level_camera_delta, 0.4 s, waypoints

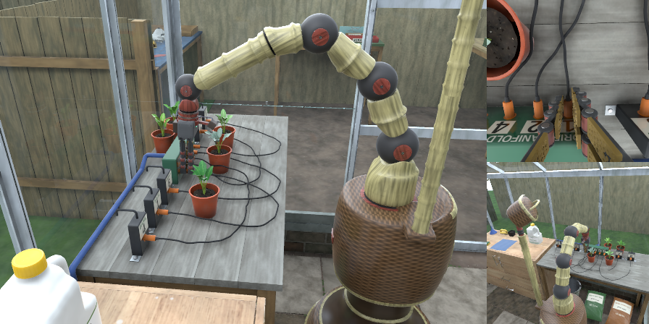R -188 638 1223, -7 100 1, -9 0 -100, 13. Base. Camera 691, 0 45 89, 100 0 0

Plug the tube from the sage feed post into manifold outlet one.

R503499500500500500514 B500500500
